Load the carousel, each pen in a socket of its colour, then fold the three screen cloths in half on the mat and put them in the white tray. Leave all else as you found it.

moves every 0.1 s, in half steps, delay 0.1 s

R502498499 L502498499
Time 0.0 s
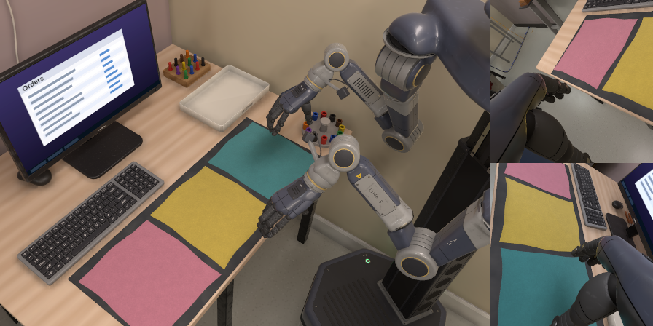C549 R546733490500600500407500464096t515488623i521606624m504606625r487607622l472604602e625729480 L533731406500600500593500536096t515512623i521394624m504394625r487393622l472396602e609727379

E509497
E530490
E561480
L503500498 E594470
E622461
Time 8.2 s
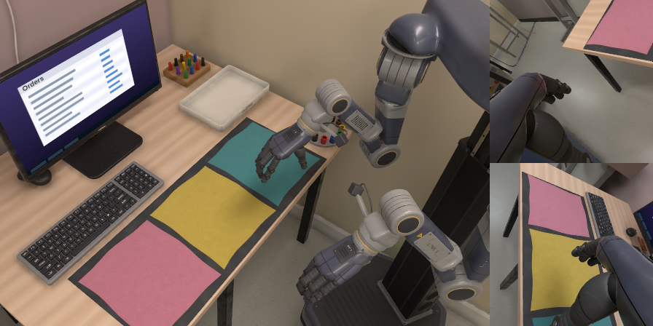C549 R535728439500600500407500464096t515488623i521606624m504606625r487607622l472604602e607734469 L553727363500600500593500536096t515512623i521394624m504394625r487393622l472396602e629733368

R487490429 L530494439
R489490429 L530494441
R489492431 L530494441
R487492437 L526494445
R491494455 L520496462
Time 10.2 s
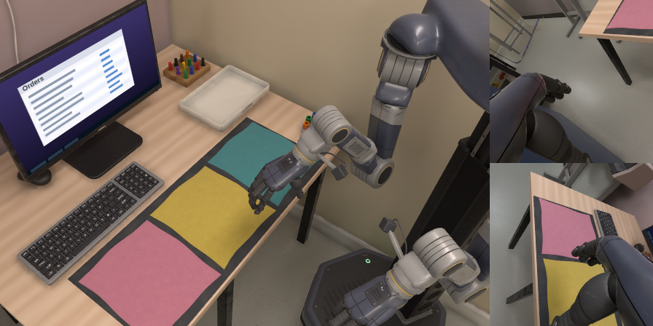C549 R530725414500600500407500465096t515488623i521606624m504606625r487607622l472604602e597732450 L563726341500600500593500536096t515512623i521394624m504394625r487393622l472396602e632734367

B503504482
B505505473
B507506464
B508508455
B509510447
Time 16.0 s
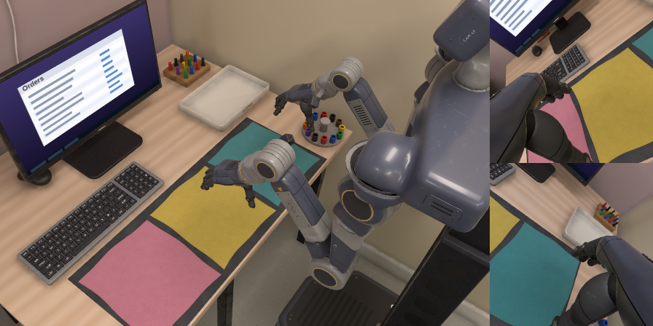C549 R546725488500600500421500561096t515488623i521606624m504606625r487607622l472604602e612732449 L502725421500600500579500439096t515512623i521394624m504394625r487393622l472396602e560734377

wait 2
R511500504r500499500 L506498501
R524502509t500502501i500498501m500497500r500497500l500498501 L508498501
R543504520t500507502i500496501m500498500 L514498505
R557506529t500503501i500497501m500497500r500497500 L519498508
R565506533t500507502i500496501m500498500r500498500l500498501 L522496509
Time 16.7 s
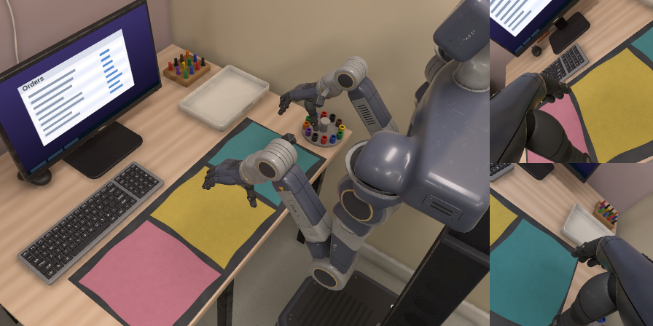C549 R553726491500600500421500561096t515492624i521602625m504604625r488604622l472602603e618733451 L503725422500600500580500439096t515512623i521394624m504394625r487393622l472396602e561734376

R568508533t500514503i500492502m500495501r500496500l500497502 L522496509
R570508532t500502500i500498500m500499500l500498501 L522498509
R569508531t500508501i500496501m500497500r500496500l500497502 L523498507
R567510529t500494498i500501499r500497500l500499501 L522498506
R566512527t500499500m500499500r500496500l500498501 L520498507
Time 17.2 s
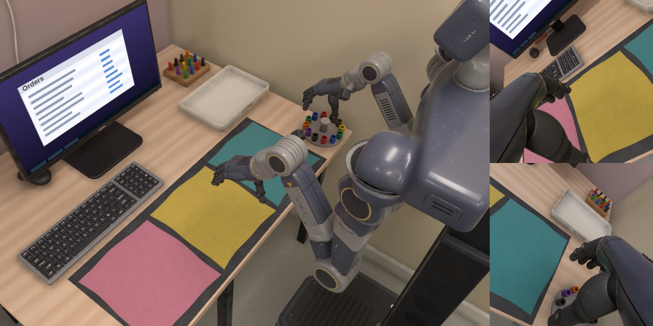C549 R570728500500600500421500561085t515500626i521598626m504601626r488599622l472598605e629734451 L509725425500600500579500439096t515512623i521394624m504394625r487393622l472396602e562734375

R567514522499500498500t500509501i500494500m500496500 L522498509
R565518516t500501499i500498499m500495500r500495500l500496502 L522496509
R564522509498500497500t500498499i500497500 L520496507
R564526501496500495500t500498498i500498499m500495500r500495500l500496502 L520498507
R562532493496500495500t500500499i500496500m500495500r500496500l500496501e586468467 L520498507
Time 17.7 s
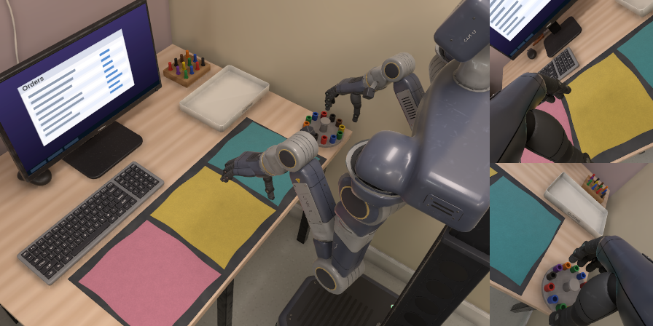C549 R589734505502600498421502561079t515500625i521593626m504595625r488593622l472594607e648731445 L515724427500600500580500439096t515512623i521394624m504394625r487393622l472396602e563734373

R562536488496500495500t500506500m500495500r500495500l500496501 L520498507
R561538484496500495500t500503500i500495500m500495500r500495500l500496501 L522496509
R559540478495500494500t500507500m500495500r500495500l500495501 L520498507
R557544476495500494500t500503500i500496500m500495500r500495500 L520498507
R556546478495500494500t500506500i500495500m500495500r500495500l500495500 L520498507
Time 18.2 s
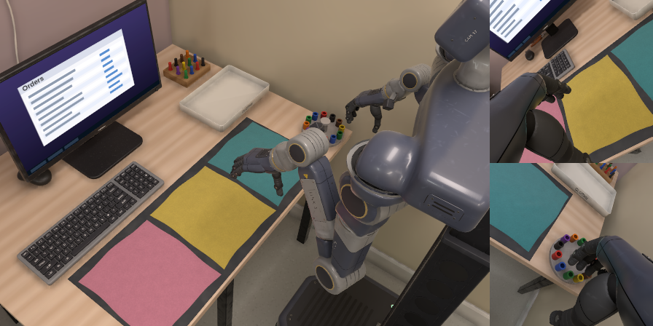C549 R606744501507600494421509560065t515507625i521587625m504587625r488585622l472587609e669718431 L520724430500600500580500439096t515512623i521394624m504394625r487393622l472396602e563734373

R552546476495500494500t500503500i500495500m500495500r500495500l500496500 L520498507
R547548476497500492500t500507500i500495500m500495500r500495500l500496500 L522498509
R545552476496500495500t500503500i500495500m500495500 L520498507
R541556474496500495500t500503500i500495500m500495500r500497500l500497500 L520498507
R535558473496500495500t500504500i500496500m500496500 L520498507
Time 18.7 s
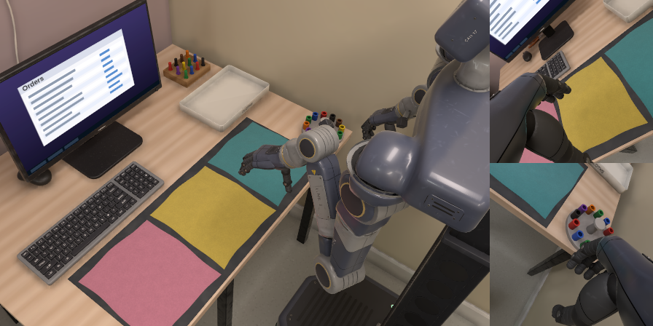C549 R620758495512599490421516560052t515513625i521579625m504580626r488578622l472581609e675705420 L526723432500600500580500439096t515512623i521394624m504394625r487393622l472396602e562734373

R532560473496500495500i500496500m500496500r500497500l500496500 L522496509
R531562474496500495500t500504500 L519496508
R531564474496500495500t500505499i500496499r500497500l500497500 L519498508
R529564473496500495500t501516497i500491499m500495499 L520498510
R529564473498500494500t500502500i500499500m500499500r500497500l500497500 L522498509
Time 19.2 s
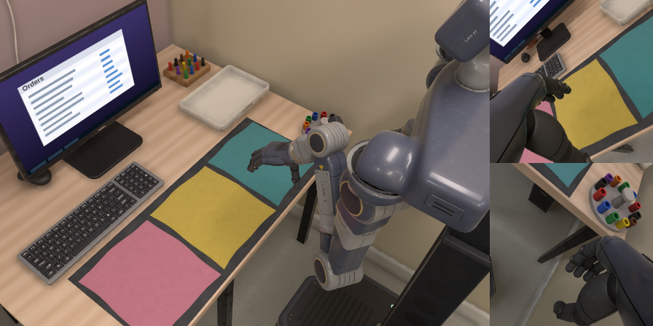C549 R628774488517598487422521559042t515518625i521574625m504575625r488575622l472577609e676701415 L531723434500600500580500439096t515512623i521394624m504394625r487393622l472396602e562734375

R528564474498500494500t500508499i500496500m500497499 L520498507
R527564472496500495500t499498501i500500501m500497500r500497500l501497500 L520498507
R527564472496500495500t500505499i500496500m500498500 L520498507
R524564472498500497500t500498501i500500501m500498501r500498500l500498500 L519498508
R521564471499500498500l500499500 L519498508
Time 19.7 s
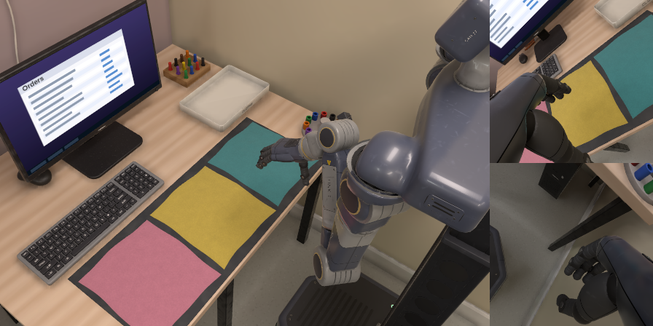C549 R636793480522596483424528558028t515527624i521568625m504570625r488571622l473573609e676700415 L537722437500600500580500439096t515512623i521394624m504394625r487393622l472396602e561734377

R521564471499500498500i500501500m500499500 L519498508
R520566470 L519498508e511500512
R518566471499500498500 L519498508e524500512
R515562471 L522498509e524498509
R512558473 L519498508e522498509
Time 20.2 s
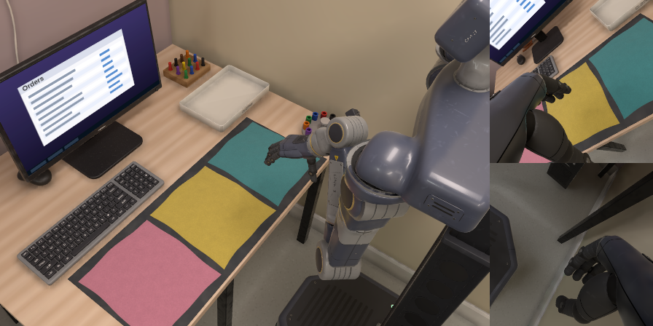C549 R642812472523596482424530558030t515524625i521569625m504569625r488570622l472572609e677703418 L542722440500600500579500439096t515512623i521394624m504394625r487393622l472396602e564734380

R511544479 L514498505e516500505
R507526487 L508500501e510500503
R502512493
hold
hold
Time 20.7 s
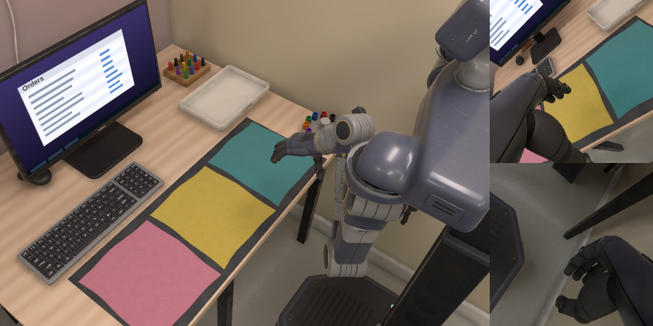C549 R644820468523596482424529558030t515524625i521569625m504569625r488570622l472572609e677705422 L545722441500600500580500439096t515512623i521394624m504394625r487393622l472396602e567733381

hold
hold
hold
R499498498
hold
R499500498
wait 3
Lr500502500
Li501500500m501500500r500520501l501508504
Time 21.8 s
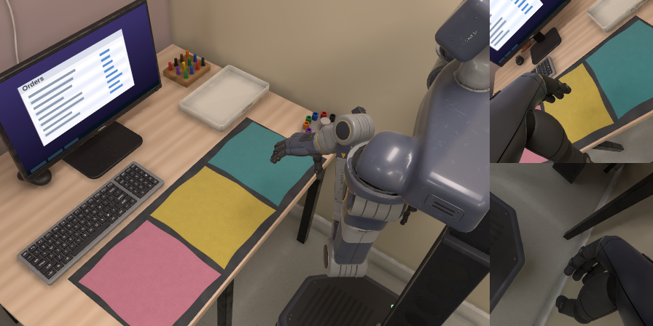C549 R643820468523596482424530558030t515524625i521569625m504569625r488570622l472572609e677705421 L545722441500600500579500439096t515512623i521394624m504394625r487393622l472396602e567733381

Li502500500r501552487l503537506
Lm502500500r502563458l507561486
Li502500500r502543447l507555457
Lr502516459l504528453
Lr501502485l501504471
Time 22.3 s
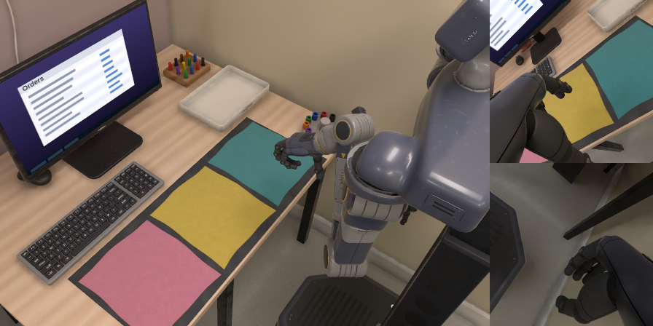C549 R643820468523596482424530558030t515524625i521569625m504569625r488570622l472572609e677705421 L545722441500600500580500439096t515512623i523395624m506394625r489460576l480461578e567733381

Lr500500498l500499493
Lr500499497l501499497 B500500499
Lr500500498l500500498 B502501495
Lr500500498 B506501487
Lr500500499 B510502478
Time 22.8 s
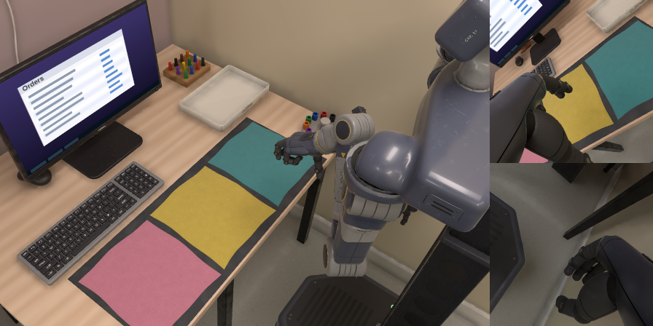C549 R644820468523596481425529559030t515524625i521569625m504569625r488570622l472572609e677705420 L545721442500600500578500438096t515512623i524395624m506394625r490460567l479461560e565733382

B513503469
B517504460
B521504452
B524505445
B526505439
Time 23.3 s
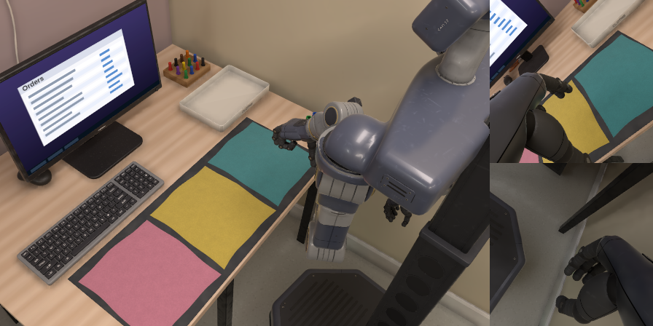C549 R645820467520596478434529569030t515524625i521569625m504569625r488570622l472572609e672705416 L544721455500600500569500428096t515512623i524395624m506394625r490460566l479461560e557733391

B529505433
B531505429
B532506425
B533506422
B535506420
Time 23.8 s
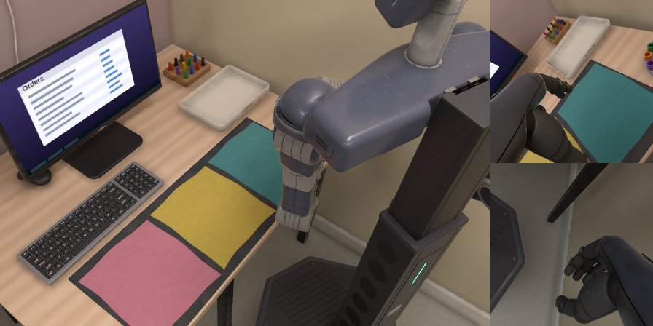C549 R647820464514596474455529584030t515524625i521569625m504569625r488570622l472572609e660705408 L546722480500600500547500412096t515512623i524395624m506394625r490460566l479461560e542733414

B535506419
B534506420
B534505422
B533505424
B531505428
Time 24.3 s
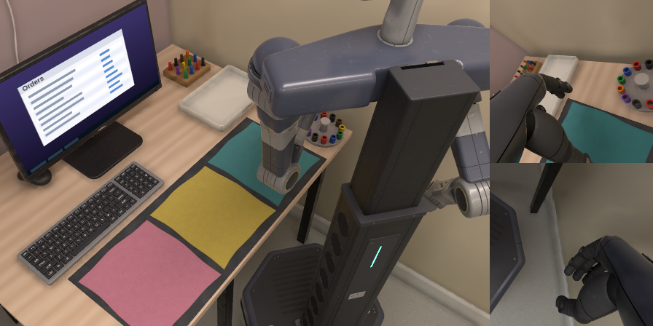C549 R648820461504596471485530594030t515524625i521569625m504569625r488570622l472572609e641705403 L558722509500600500515500401096t515512623i524395624m506394625r490460566l479461560e533733450

B529505433
B526505438
B523505445
B521504452
B518504460
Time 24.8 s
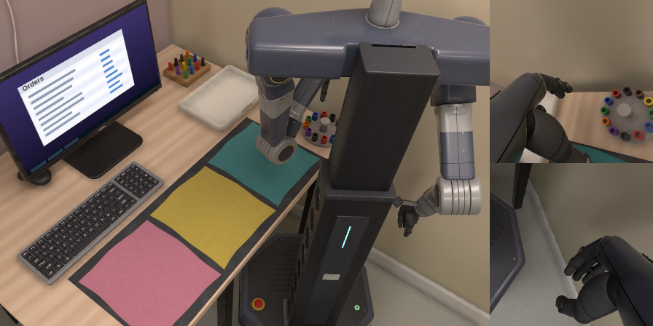C549 R649820458497596471507530595030t515524625i521569625m504569625r488570622l472572609e628705404 L572722525500600500493500400096t515512623i524395624m506394625r490460566l479461560e534733474

B514503468
B509502477
B506501486
hold
hold
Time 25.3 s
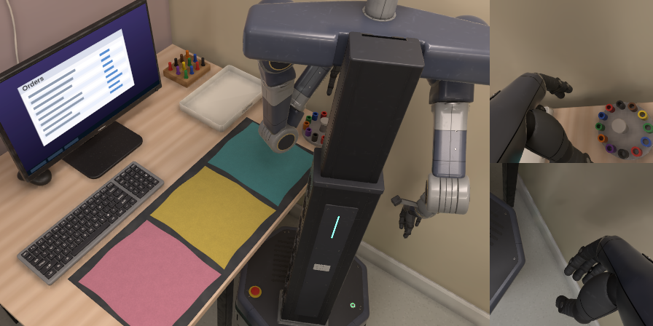C549 R649820457495596471514530595030t515524625i521569625m504569625r488570622l472572609e624705405 L578722530500600500485500401096t515512623i524395624m506394625r490460566l479461560e535733482

B500500500
R500504500 L498504498e500506500
R500518500e500518500 L498518500e500518500
R498534500e502534500 L500534500e498534500
R498546500e504544501 L500546500e493542497
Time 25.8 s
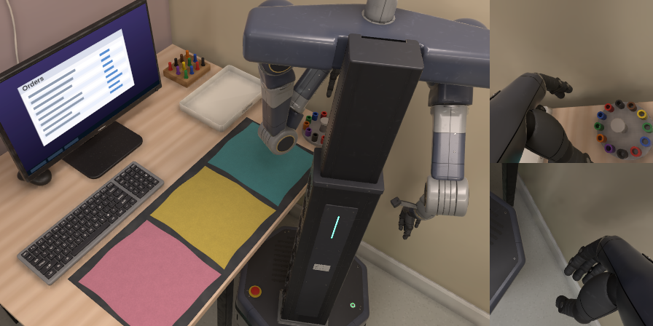C549 R649823457495596471514530595030t515524625i521569625m504569625r488570622l472572609e624706405 L578724530500600500485500401096t515512623i524395624m506394625r490460566l479461560e535735482

R500552500e505546503 L498552500e487544496
R500546498e502544502 L498548498e491542497
R500540500e500540500 L500542500e500542500
R500532500e495536497 L500532500e513540504
R500516500e491524495 L498516500e519528505
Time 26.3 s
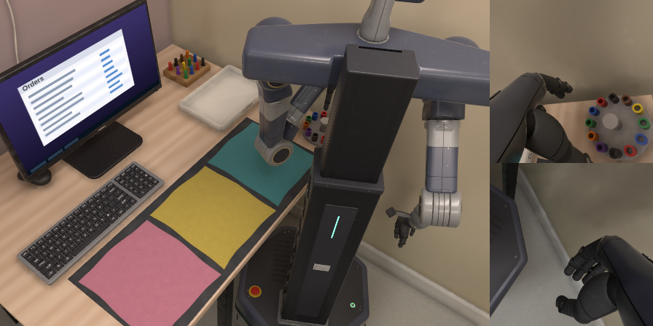C549 R649837457495596471514530595030t515524625i521569625m504569625r488570622l472572609e625721405 L578738530500600500485500401096t515512623i524395624m506394625r490460566l479461560e534749482

hold
hold
hold
R498502500
Lt500499500m500501500
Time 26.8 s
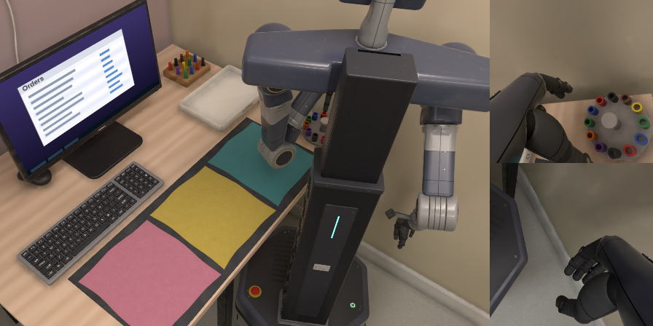C549 R649837457495596471514530595030t515524625i521569625m504569625r488570622l472572609e624721405 L578738530500600500485500401096t515512623i524395624m506394625r490460566l479461560e535750482

L492500503
L483500509500498500500i500503501m500502500
L465502520500496500500t500497501m500503500
L448504528500494500500t500496501i500504501m500502500
L437504536500492500500t500495501
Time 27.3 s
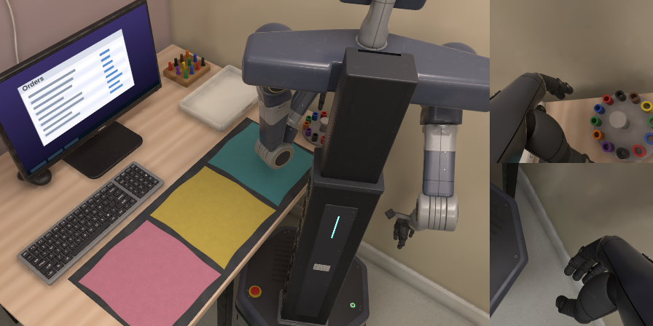C549 R649837457495596471514530595030t515524625i521569625m504569625r488570622l472572609e624722405 L572739533500600500487500401096t515510624i524397625m506396625r490460566l479461560e534751482

L433502538500492500500t500488502i500505501m500504500r500500499l500500499
L431502539500492500500t500495500i500504500m500505500r500500499l501500500
L431502539502492500500t500496500i500504500m500505500r500499500
L433502538502492500500t500499499i500502499m500505500r500500501
L433504538500492500500t500497500i500503500m500505500
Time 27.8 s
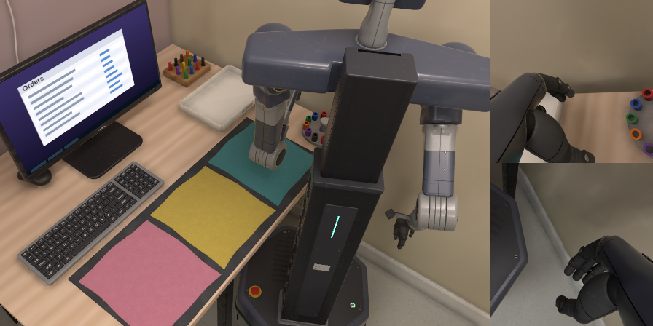C549 R649837457495596471514530595030t515524625i521569625m504569625r488570622l472572609e624722405 L552740545500600500495500400082t515501625i524404626m506402625r490460566l479461560e529751480

L433504538500492500500t500496500i500504500m500505500
L433502538500492500500t500495500i500505500m500505500
L433502538502492502500m500505500
L431504539502492502500t500496500i500504500m500505500
L431502539500492500500t500496500i500505500m500505500
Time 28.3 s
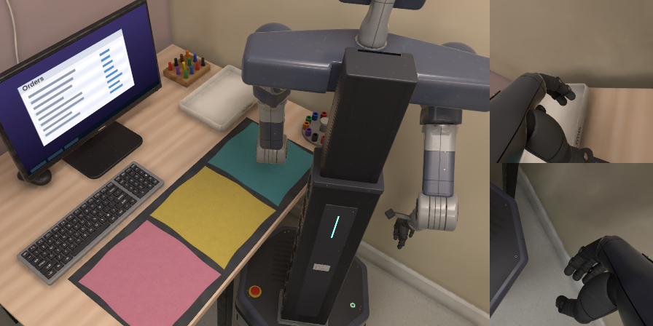C549 R649837457495596471514530595030t515524625i521569625m504569625r488570622l472572609e624722405 L533741556500600500503500400070t515495624i524410625m506410625r490460567l479461560e533751485

L433502538500492500500t500495500i500506500m500505500
L433504538500492502500t500496500m500505500
L433504538500492502500t500496500i500505500m500505500
L433502538502492500500t500496500i500505500m500505500e518486552
L433502538502492500500t500494500i500505500m500505500
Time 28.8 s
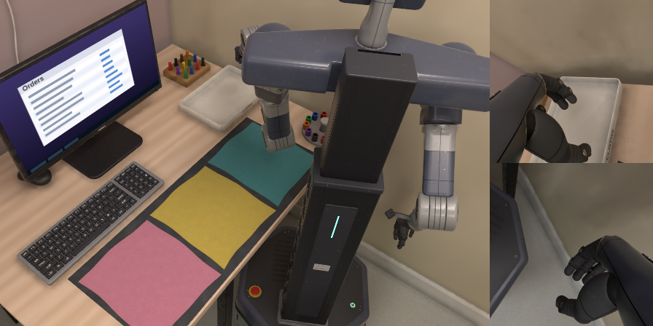C549 R648837457495596471514530595030t515524625i521569625m504569625r488570622l472572609e624722405 L515742567500600500510500401056t515489624i524418625m506418625r490460567l479461560e539748498

L433502538500494502500t500496500i500505500m500505500
L431502537500492502500t500495500i500505500m500505500
L433502536500492502500i500505500m500505500
L433502536502492500500t500495500i500505500m500505500
L435502536502492500500i500505500m500505500
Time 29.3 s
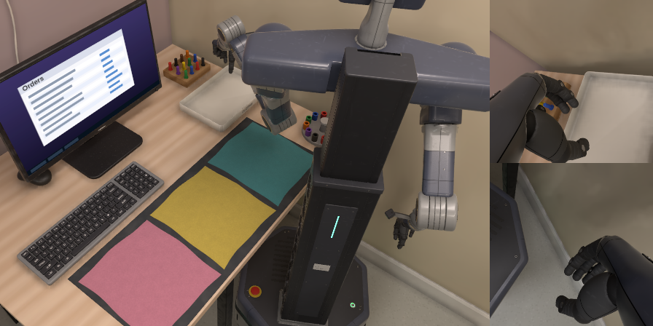C549 R648837457495596471514530595030t515524625i521569625m504569625r488570622l472572609e624722405 L498742577500600499516499401043t515483624i524425625m506425625r490460567l479461560e538744510

L437502536500492502500t500496500i500505500m501505500
L452502528500494502500t500496500i500505500m501505500
L468500517t500496500i500504500m500504500
L485498508t500496500
L494498501t500496499i500503499m500502499r500500499
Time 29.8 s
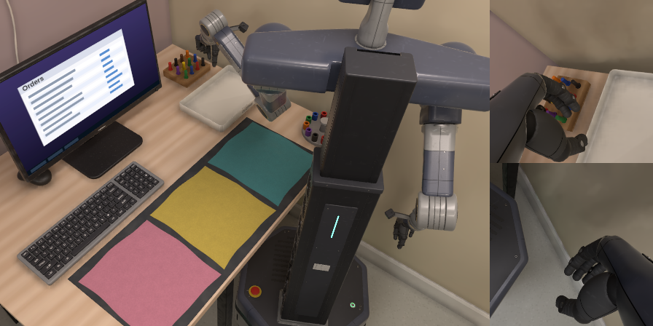C549 R648837457495596471514530594030t515524625i521569625m504569625r488570622l472572609e624722405 L485743584500600499521499402030t515477624i524432626m506432625r490460567l479461560e534739521

Lt501489497i499506498m500506498r500500497l500500498
Lt500499500i500501500m500501500r500500499l499500500
L502498500500498500500t500495499i500502500m500502500r500500499l500500499
Lt499504501i501497501m500497501
L498500500r500500501l500500501
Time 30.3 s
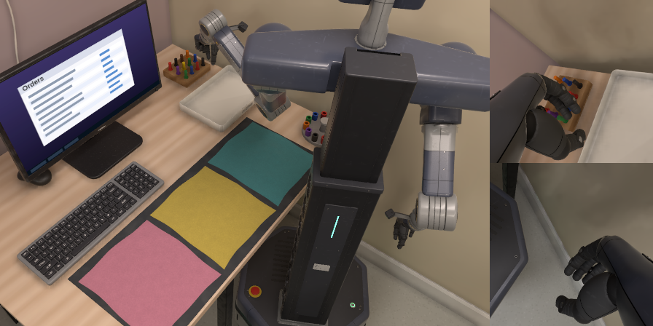C549 R648837457495596471514530594030t515524625i521569625m504569625r488570622l472572609e624722405 L484743585500600500522500402020t516471623i523435625m506435625r490460565l479461559e534738521

L490504503l500500501
L477508511t500501501
L461516522
L448522532
L443524535e476478530
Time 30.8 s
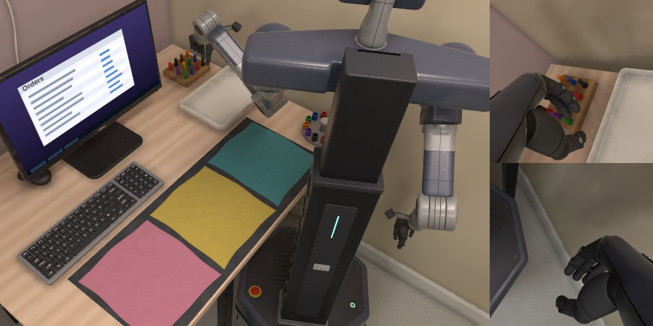C549 R648837457495596471514530595030t515524625i521569625m504569625r488570622l472572609e624722405 L478746589500600499522499402025t515473624i524433625m506433625r490460566l479461560e532737524

L441522535
L443522535
L448520530
L463514520
L479508511
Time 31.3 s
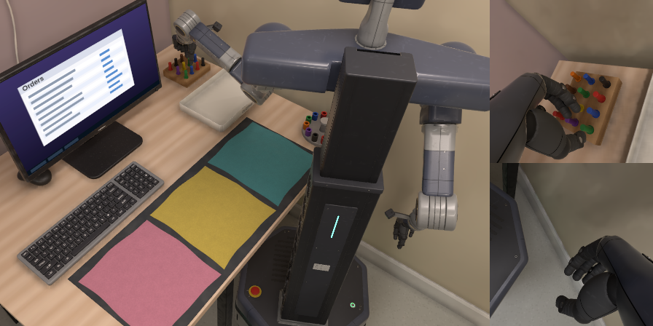C549 R648837457495596471514530594030t515524625i521569625m504569625r488570622l472572609e624722405 L463752598501600499522499402025t515473624i524433625m506433625r490460566l479461560e523731531

L491502505
hold
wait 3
L502498498
L501496496
hold
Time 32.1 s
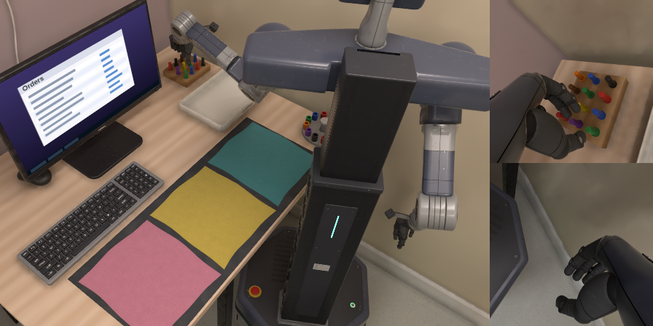C549 R648837457495596471514530594030t515524625i521569625m504569625r488570622l472572609e624722405 L461753599500600499522500402025t515473625i524433625m506433625r490460566l479461560e521730532

L502498498
hold
hold
L498510498
L495522497
L493534497
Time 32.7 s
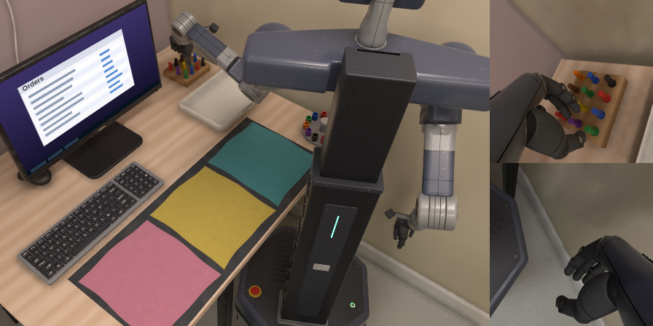C549 R648837457495596471514530594030t515524625i521569625m504569625r488570622l472572609e624722405 L461755599500600499522499402025t515473625i524433625m506433625r490460566l479461560e521731531

L492540499
L493536497
L495526497
L498514498
hold
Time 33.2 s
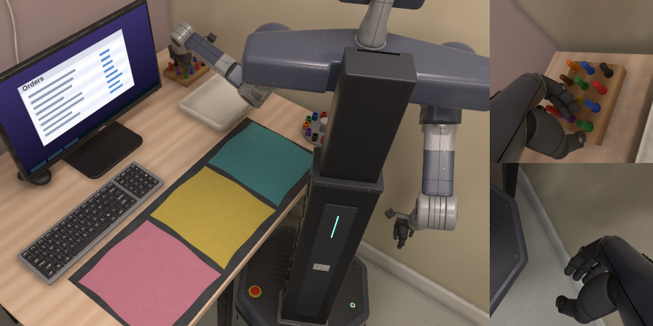C549 R648837457495596471514530594030t515524625i521569625m504569625r488570622l472572609e624722405 L459764599500600499522499402025t515473625i524433625m506433625r490460566l479461560e521733529

hold
hold
L500504498
L500510498
L500514498
L500516498
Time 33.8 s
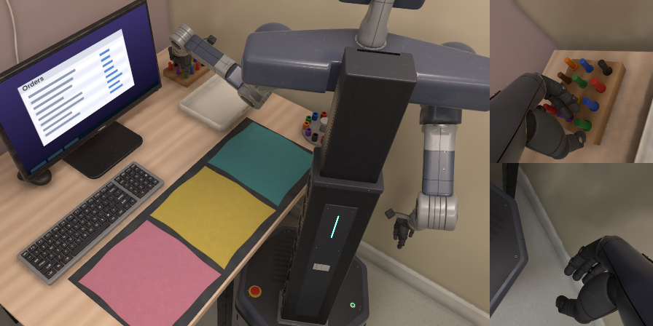C549 R648837457495596471514530594030t515524625i521569625m504569625r488570622l472572609e624722405 L459766599500600499522499402025t515473624i524433625m506433625r490460566l479461560e521733529

L500516498
L500514500
hold
L502500498
Lt500495500i500504500m500503500
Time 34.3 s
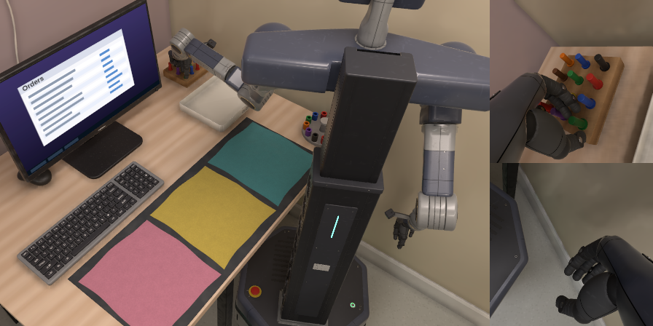C549 R648837457495596471514530594030t515524625i521569625m504569625r488570622l472572609e624722405 L459769599500600499522499402025t515473625i524433625m506433625r490460566l479461560e521734528

Lt500494500m500504500
Li500505500m500504500
Lt500495500i500505500m500504500
Lt500495500i500505500m500504500
Li500505500m500504500
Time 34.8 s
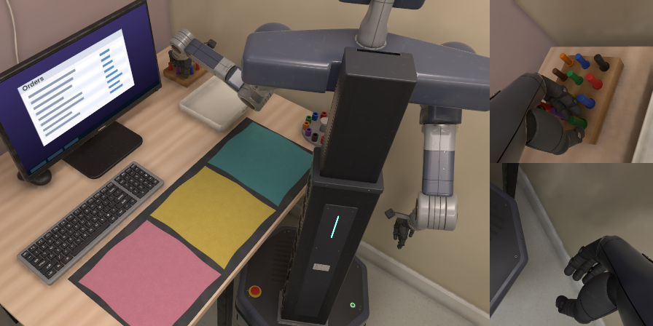C549 R648837457495596471514530594030t515524625i521569625m504569625r488570622l472572609e624722405 L459769599500600499522499402012t515466625i524440625m506438625r490460566l479461560e521734528

Lt500495500i500505500m500504500
Lt500495500i500505500m500504500
Lt500500499i499500500m500505500
Lt500497499i499502499m500501500
Lt501492497i499504498m500502498r500500499l500500499
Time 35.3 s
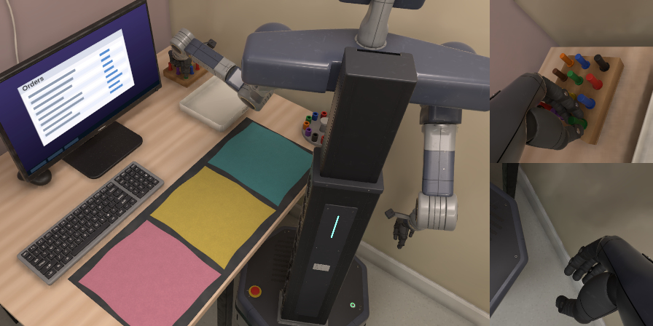C549 R648837457495596471514530594030t515524625i521569625m504569625r488570622l472572609e624722405 L459769599500600499522500402005t515464625i524443626m506443626r490460566l479461560e521734528

Lt501489497i499505498r500500497l501500497
hold
Lm500503499r500500497
Lt500492498r500500497l501500497
hold
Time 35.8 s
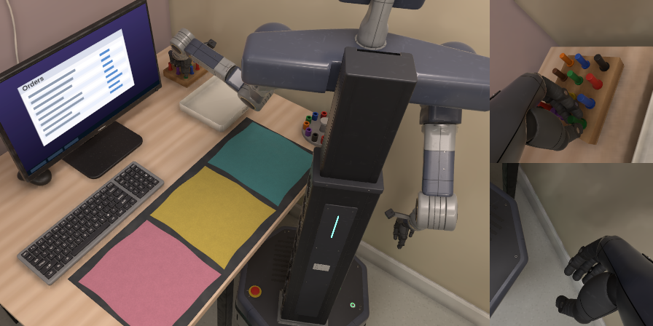C549 R648837457495596471514530594030t515524625i521569625m504569625r488570622l472572609e624722405 L459769599500600499522499402004t515462624i524444625m506442625r490460562l479461556e521734528

Lr500500497
Lt501492497r500500497l500500498
L500494498
L500490498
L500484498r499499499l500499499
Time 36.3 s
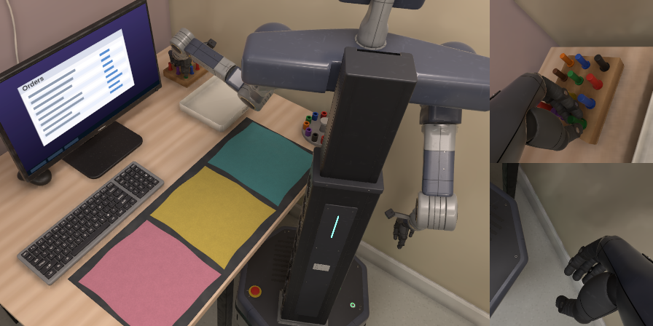C549 R648837457495596471514530594030t515524625i521569625m504569625r488570622l472572609e624722405 L459768599500600499522499402004t515462624i524444625m507442625r491461559l479461553e521734528

L500480498
L500476500
L502474500m499504498r500499499l500499499
L502470498
L502466498e502488514
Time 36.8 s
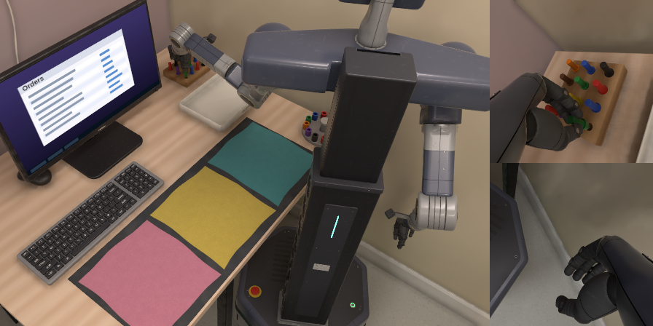C549 R648837457495596471514530594030t515524625i521569625m504569625r488570622l472572609e624722405 L459763599500600500522500402003t515462624i524444625m506443625r490459558l478460552e521733529

L500460498r500498499l500499499
L500458498
L500466498
L500478498
L500488498
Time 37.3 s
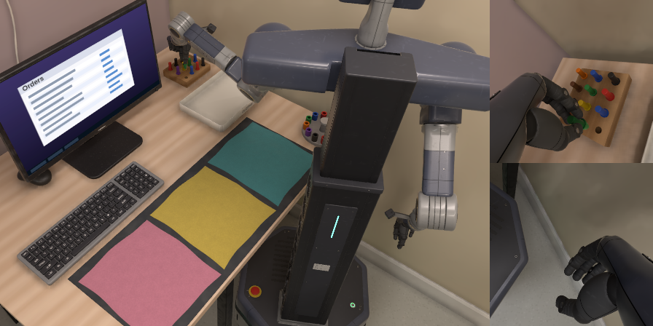C549 R648837457495596471514530594030t515524625i521569625m504569625r488570622l472572609e624722405 L459753599500600499522500402003t515461624i524444625m506443625r490457556l478458551e520729533

hold
hold
hold
L511494492
L524488484502502500500
L544482473500504500500
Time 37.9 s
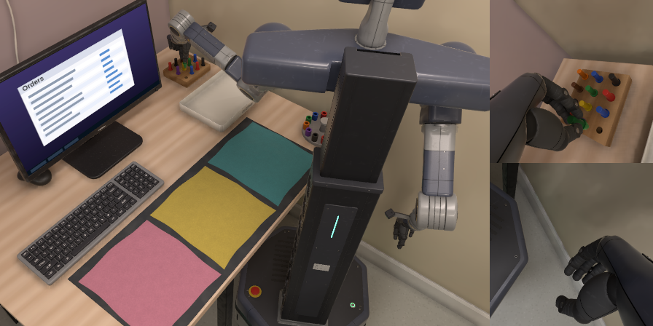C549 R648837457495596471514530594030t515524625i521569625m504569625r488570622l472572609e624722405 L460752598500600500521500402003t515461624i524444625m506443625r490457556l478458551e522730532

L559474463500504500500
L568470457500506500500
L574472454500506500500t501491497i499506498m500504498
L578478456500508498500t501490497m500505498e539524466
L582486455500510498500t501489497e537524462
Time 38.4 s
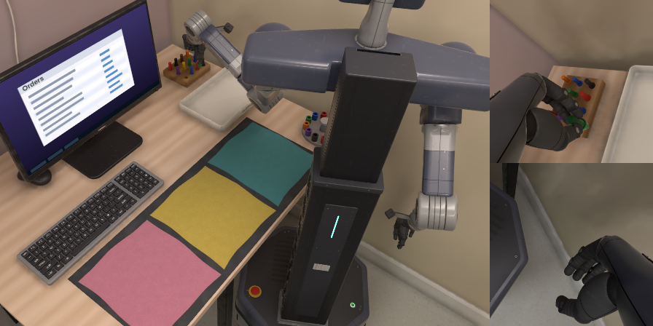C549 R648837457495596471514530594030t515524625i521569625m504569625r488570622l472572609e624722405 L478746588499600501517501401003t515461624i524444625m506443625r490457556l478458551e531737523

L586492457500512498500e533528451
L591498458500514498500e528528443
L591500458500516498500
L591500458500516498500
L593502458500516498500
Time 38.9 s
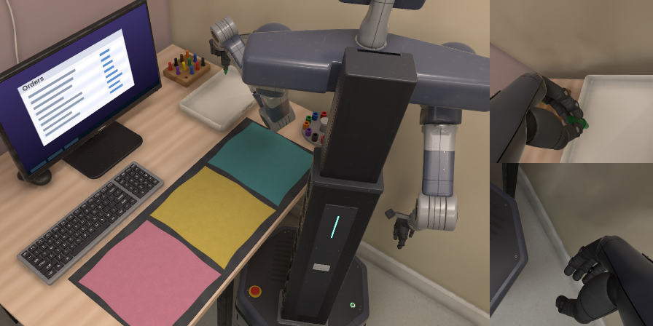C549 R648837457495596471514530594030t515524625i521569625m504569625r488570622l472572609e624722405 L499744578500600501506501400002t515461624i524444625m506443625r490457556l478458551e538744511

L593502458502516498500
L591502458502514498500
L591500460500514500500
L593500460500516500500
L591502460502516498500
